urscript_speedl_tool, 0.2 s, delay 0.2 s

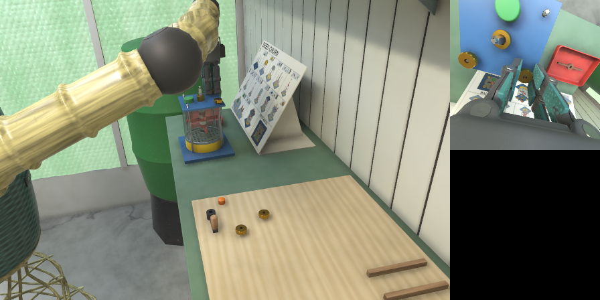R -66 364 1114, 0 100 0, -24 0 97, 22. Base. Camera 555, -3 47 88, 100 6 0

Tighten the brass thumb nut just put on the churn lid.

speedl(in_tool([0.006, 0.001, 0.001, -0.03, 0.01, 2.02]), a=5)
rq_move(254)
set_base([0.000, 0.000, 0.00])
